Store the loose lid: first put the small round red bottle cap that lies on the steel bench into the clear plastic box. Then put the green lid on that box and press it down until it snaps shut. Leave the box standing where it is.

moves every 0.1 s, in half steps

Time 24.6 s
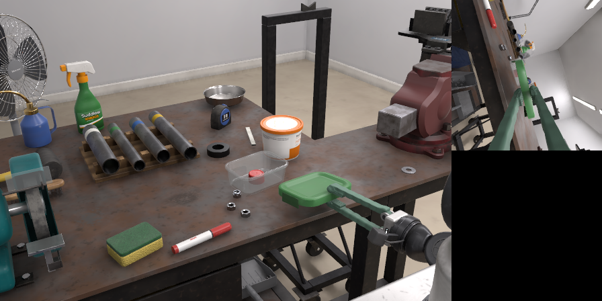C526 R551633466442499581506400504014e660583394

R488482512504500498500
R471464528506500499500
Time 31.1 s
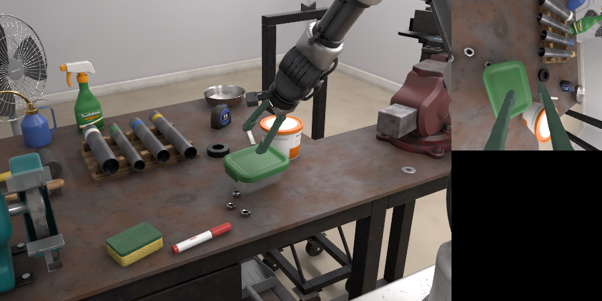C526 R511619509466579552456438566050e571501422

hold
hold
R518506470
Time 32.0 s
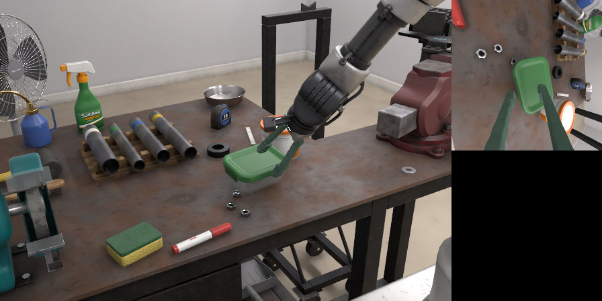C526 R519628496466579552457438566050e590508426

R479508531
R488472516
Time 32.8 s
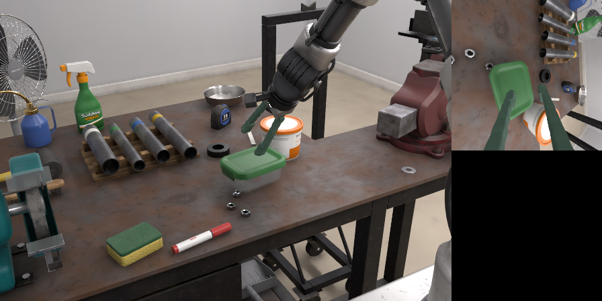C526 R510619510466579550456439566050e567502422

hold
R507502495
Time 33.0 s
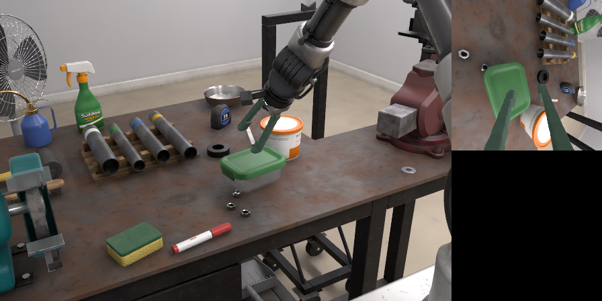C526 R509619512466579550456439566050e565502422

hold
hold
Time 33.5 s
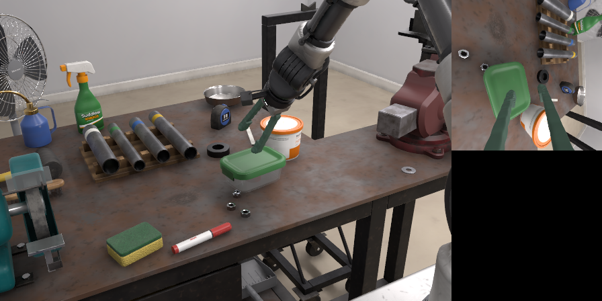C526 R509619512466579551456439566050e565502422

R503514497488502492460
R497508497484500489460
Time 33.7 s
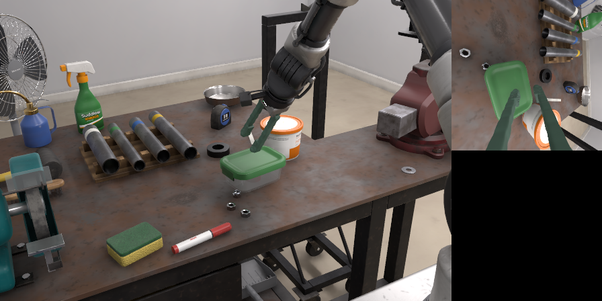C526 R509621512469583547455444569018e555502420

R502512495478500485482
R507520495472502482500
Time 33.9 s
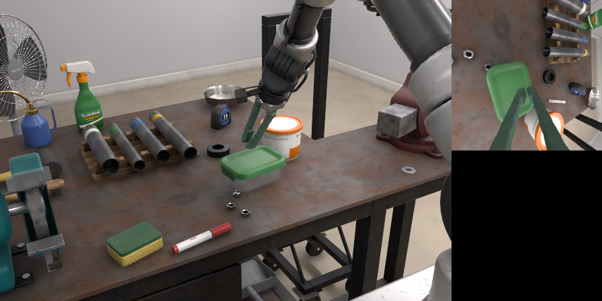C526 R508622512472587540452451573000e542504418

R507522495471502478500
R504522494473502479500
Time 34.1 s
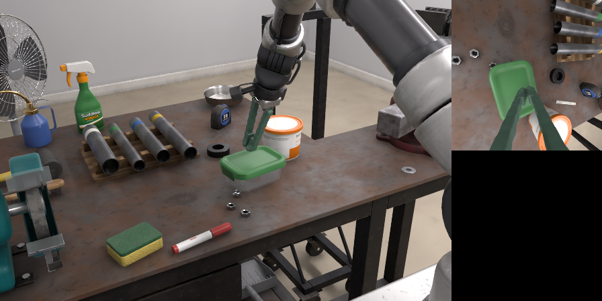C526 R508625511479593530449464578000e532510418

R507520495477502482500
R508520494484502488500
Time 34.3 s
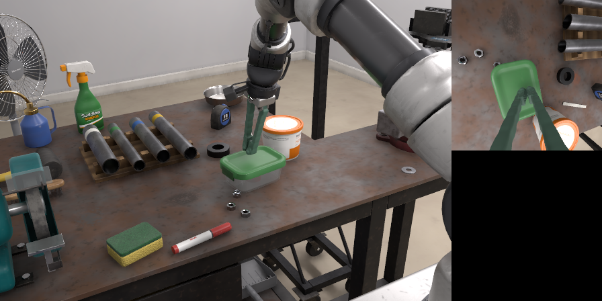C526 R509627511486597521447475581000e527516419

R505522496
R503524497499500498500
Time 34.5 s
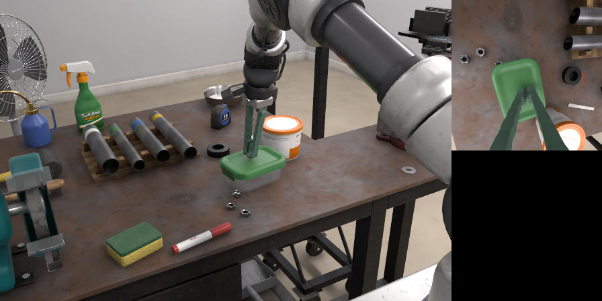C526 R509630511489598518447479582000e525519420

R504524498500500500500
R504530498
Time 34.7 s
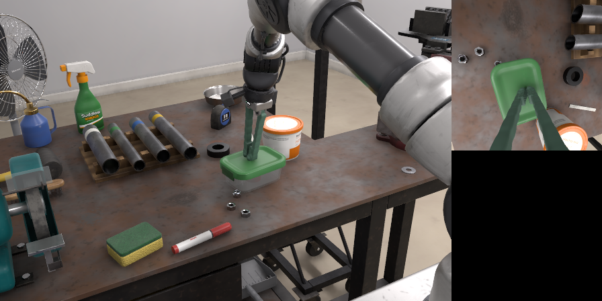C526 R509631511489598518447479582000e525520421

R504540498
R504548498
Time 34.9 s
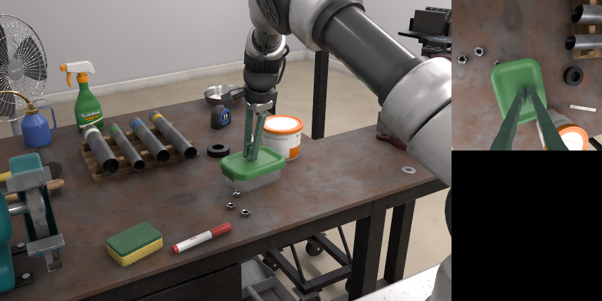C526 R509631511489598519447478582000e525521421

R504550498
R504546498
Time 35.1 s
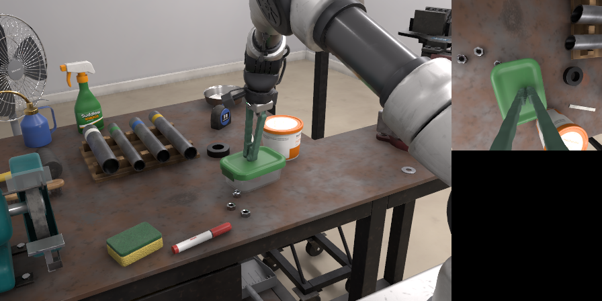C526 R509631511488597519447478582000e525521421

R504536498
R504524498
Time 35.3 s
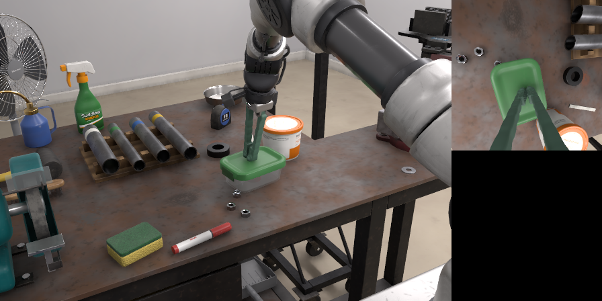C526 R509631511488598519447478582000e525522421

R504512498
R504502498
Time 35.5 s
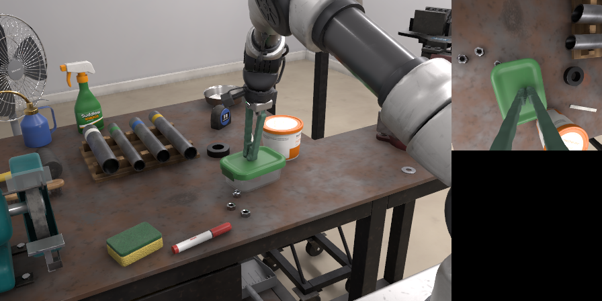C526 R509631511489598518447479582000e525521421

R505500496
hold
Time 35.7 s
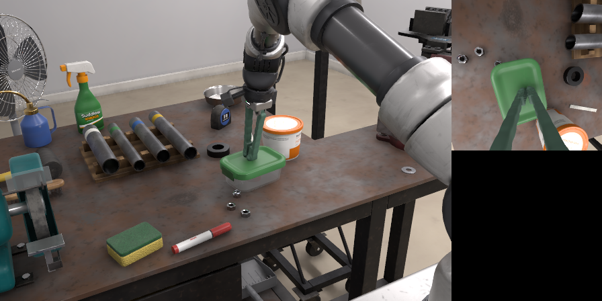C526 R509631511489598517447480582000e525521421

hold
hold
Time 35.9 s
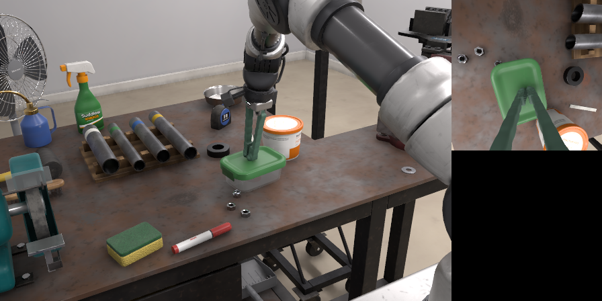C526 R509631511489598518447479582000e525520421

R509502490
R514502483
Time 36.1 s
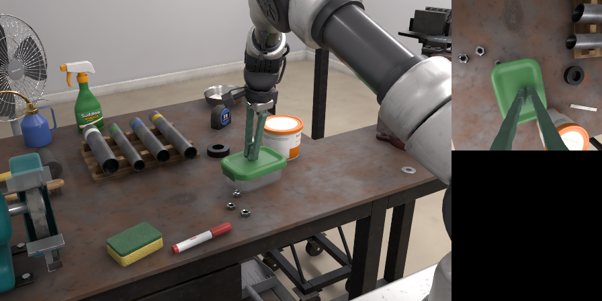C526 R509631511489598518447479582000e525520420

R517502479
R517498479
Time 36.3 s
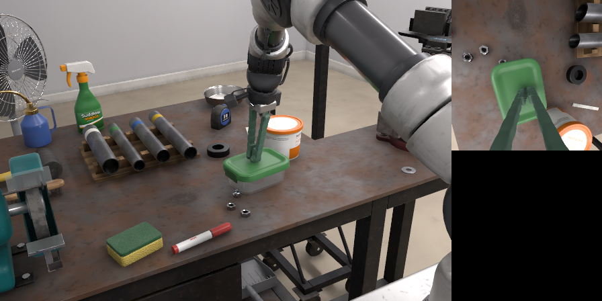C526 R511631508489598518447479582000e526518420

R512484488
R507470495
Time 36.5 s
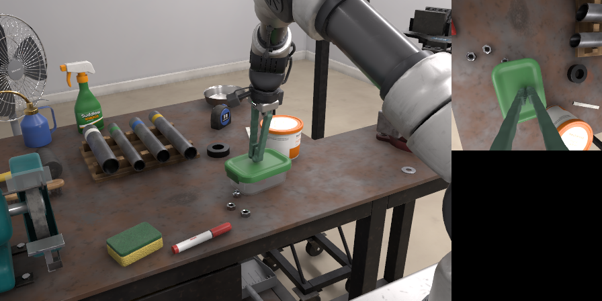C526 R512630507489598518447479582000e527516419

R503474497
hold
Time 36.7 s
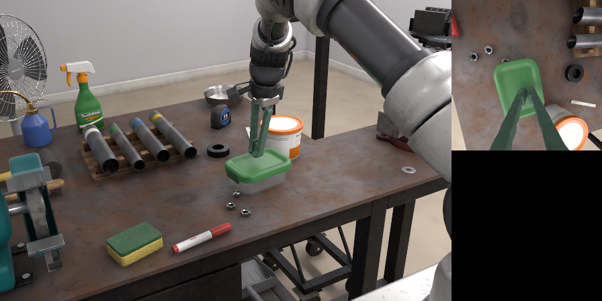C526 R512627507489598518447479582000e527514418

R501498497
hold
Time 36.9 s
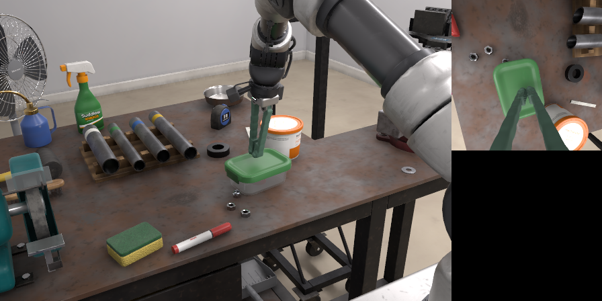C526 R512627507489598518447479582000e527514418

hold
hold
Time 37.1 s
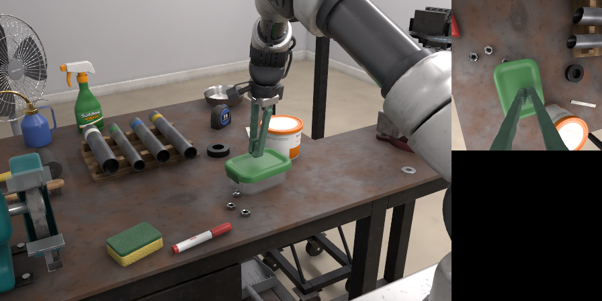C526 R512627507489598518447479582000e527514418

hold
R512466482500500500540
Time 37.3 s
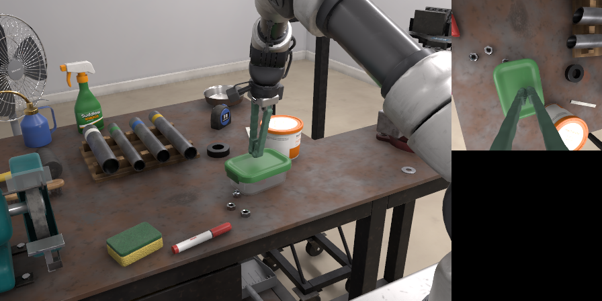C526 R512627507489598517447479582000e527514418

R522434464500500500540
R528414455501500502540e503468477
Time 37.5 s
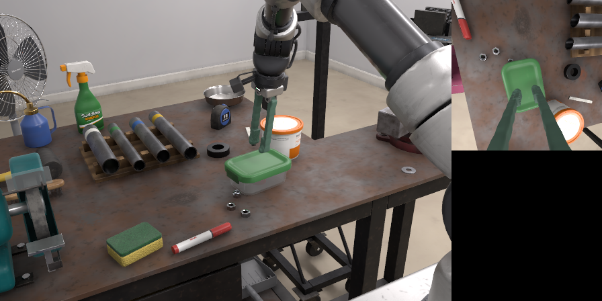C526 R515618503489598518447479582037e528508414

R529412452500500500540e502468475
R525420458500500500540
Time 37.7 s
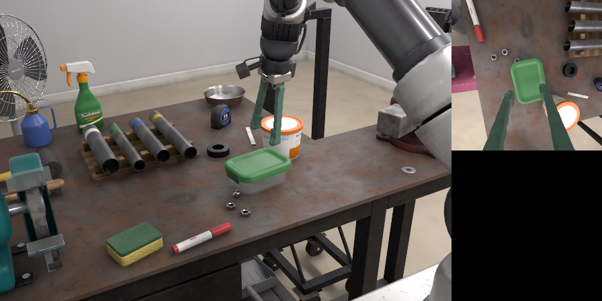C526 R518609498488598518447478582069e530501408

R522430464500500500539
R514458477
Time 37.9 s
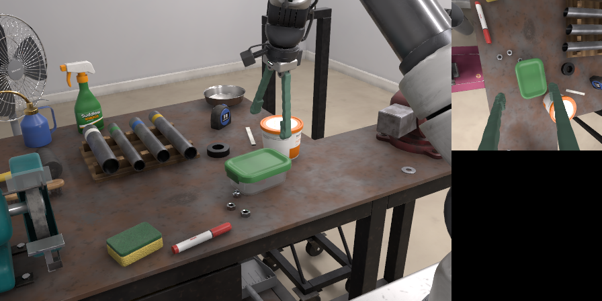C526 R520603495488598519447478582096e532495403

R507484490
hold
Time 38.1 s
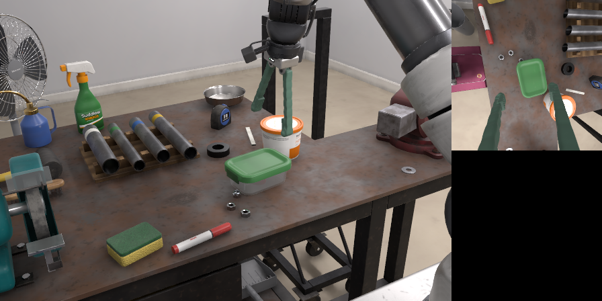C526 R520602495488598518447478582096e533493402

hold
hold
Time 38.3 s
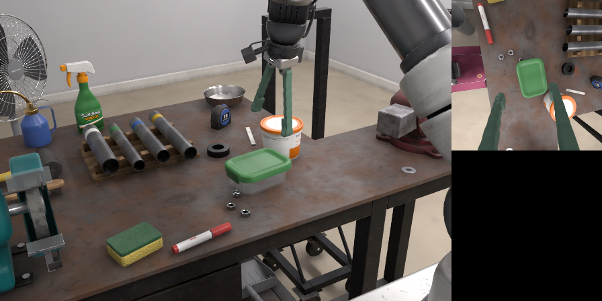C526 R520602495488598518447479582096e533494402

hold
hold
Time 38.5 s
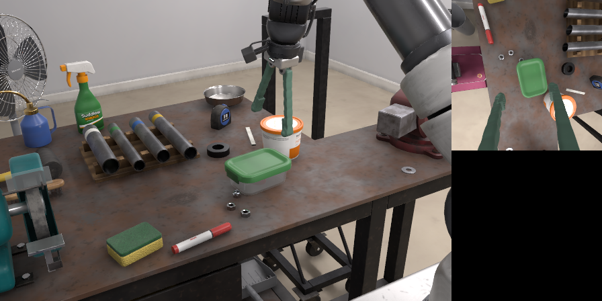C526 R520602494488598518447479582096e533494402

hold
hold
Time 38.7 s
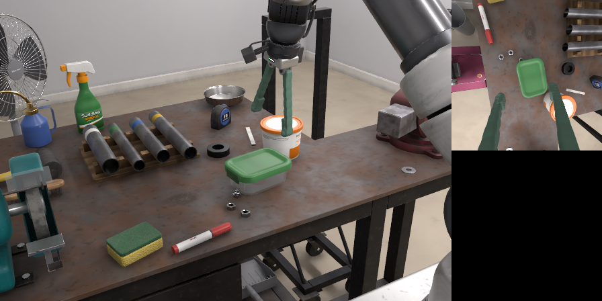C526 R520602495489598518447479582096e533494402

hold
hold
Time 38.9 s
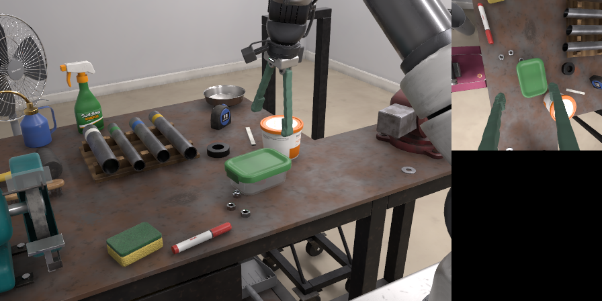C526 R520602495488598518447479582096e533494402

hold
hold
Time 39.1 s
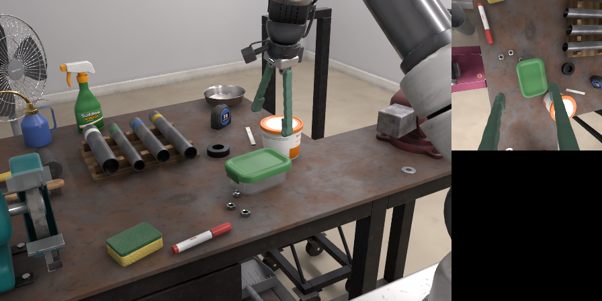C526 R520602495488598518447479582096e533494402

hold
hold
